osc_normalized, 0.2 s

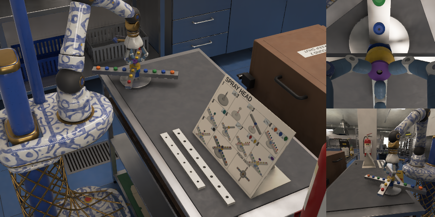R 437 257 127, 1 1 -100, 88 47 1, 29, tips 0 -23 133, 18 11 132, -20 10 133. Base. Camera -191 -1420 1206, 34 72 -61, 91 -43 0

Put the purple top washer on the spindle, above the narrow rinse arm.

[-0.002, -0.001, -0.060, 0.000, 0.000, 0.000, 0.80, 0.000, 0.000, 0.000, 0.000, 0.000, 0.000, 0.000, 0.000, 0.000, 0.000, 0.000, 0.000]
